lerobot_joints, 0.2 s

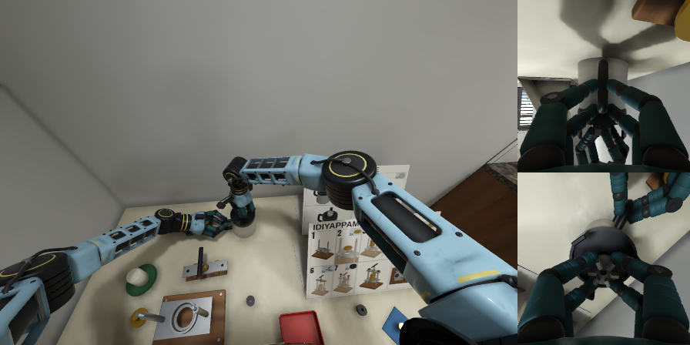R joints 83 0 -112 60 -85 67 -156, 509 20 140, 0 0 -100, 81 59 0, 13, tips 20 -14 129, 19 16 130, -19 12 129, -19 -13 129. L joints 47 39 -87 63 152 -43 158, 497 107 68, 14 -85 -50, 99 16 0, 6, tips 18 10 131, 19 -12 130, -19 -13 130, -19 10 130. Torso joints 813. Base. Head -6 46. Camera 136 -6 734, 69 -7 -72, -10 -99 0
{"right_j1.pos": 83.0, "right_j2.pos": 0.1, "right_j3.pos": -112.3, "right_j4.pos": 59.9, "right_j5.pos": -85.2, "right_j6.pos": 67.2, "right_j7.pos": -155.9, "right_grip.pos": 12, "right_thumb_x.pos": 19.8, "right_thumb_y.pos": -14.1, "right_thumb_z.pos": 128.9, "right_index_x.pos": 18.6, "right_index_y.pos": 15.6, "right_index_z.pos": 129.6, "right_middle_x.pos": -18.6, "right_middle_y.pos": 12.0, "right_middle_z.pos": 128.7, "right_ring_x.pos": -18.6, "right_ring_y.pos": -12.6, "right_ring_z.pos": 128.9, "left_j1.pos": 47.4, "left_j2.pos": 39.3, "left_j3.pos": -86.9, "left_j4.pos": 62.6, "left_j5.pos": 151.6, "left_j6.pos": -43.1, "left_j7.pos": 158.1, "left_grip.pos": 5, "left_thumb_x.pos": 18.3, "left_thumb_y.pos": 9.9, "left_thumb_z.pos": 130.8, "left_index_x.pos": 18.6, "left_index_y.pos": -11.9, "left_index_z.pos": 130.2, "left_middle_x.pos": -18.6, "left_middle_y.pos": -12.9, "left_middle_z.pos": 130.3, "left_ring_x.pos": -18.6, "left_ring_y.pos": 9.6, "left_ring_z.pos": 130.2, "t1.pos": 812.6, "forward.pos": 0.0, "left.pos": 0.0, "turn_left.pos": 0.0, "pan.pos": -5.8, "tilt.pos": 45.7}

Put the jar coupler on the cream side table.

{"right_j1.pos": 83.5, "right_j2.pos": 0.2, "right_j3.pos": -111.9, "right_j4.pos": 60.1, "right_j5.pos": -85.0, "right_j6.pos": 67.8, "right_j7.pos": -158.3, "right_grip.pos": 0, "right_thumb_x.pos": 18.5, "right_thumb_y.pos": 3.4, "right_thumb_z.pos": 120.3, "right_index_x.pos": 19.6, "right_index_y.pos": -14.9, "right_index_z.pos": 112.1, "right_middle_x.pos": -18.6, "right_middle_y.pos": -13.5, "right_middle_z.pos": 113.8, "right_ring_x.pos": -17.6, "right_ring_y.pos": 13.8, "right_ring_z.pos": 113.5, "left_j1.pos": 47.3, "left_j2.pos": 39.3, "left_j3.pos": -86.8, "left_j4.pos": 62.6, "left_j5.pos": 151.7, "left_j6.pos": -43.1, "left_j7.pos": 157.9, "left_grip.pos": 0, "left_thumb_x.pos": 17.8, "left_thumb_y.pos": -16.3, "left_thumb_z.pos": 115.8, "left_index_x.pos": 19.6, "left_index_y.pos": 30.9, "left_index_z.pos": 92.4, "left_middle_x.pos": -18.1, "left_middle_y.pos": 29.7, "left_middle_z.pos": 97.8, "left_ring_x.pos": -17.6, "left_ring_y.pos": -32.3, "left_ring_z.pos": 89.4, "t1.pos": 812.7, "forward.pos": -0.1, "left.pos": -0.1, "turn_left.pos": 0.0, "pan.pos": -5.8, "tilt.pos": 45.7}
